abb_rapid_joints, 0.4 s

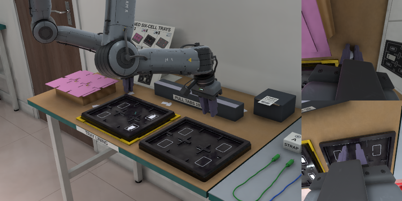R joints -32 11 16 110 -43 -62 35, 265 -340 100, 21 0 -98, 0 -100 0, 24. L joints -5 11 -25 82 -2 -74 105, 353 196 14, 3 13 -99, 98 -22 0, 13. Torso joints 653. Base. Camera -727 -1087 732, 62 66 -42, 70 -71 -7
T_ROB_R: MoveAbsJ [-32.0,11.1,15.6,110.5,-42.6,-62.1,35.3], vmax, fine, tool0;
T_ROB_R: g_MoveTo 24.4;
T_ROB_L: MoveAbsJ [-5.0,11.4,-25.1,81.7,-1.7,-74.0,104.9], vmax, fine, tool0;
T_ROB_L: g_MoveTo 13.2;
Set_torso [652.8];
Set_base [0.0,0.0,0.0];

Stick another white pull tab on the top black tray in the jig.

T_ROB_R: MoveAbsJ [-32.0,11.1,15.8,110.5,-42.8,-62.1,35.4], vmax, fine, tool0;
T_ROB_L: MoveAbsJ [-4.9,11.4,-25.3,81.3,-1.6,-73.7,105.0], vmax, fine, tool0;
T_ROB_L: g_MoveTo 10.1;
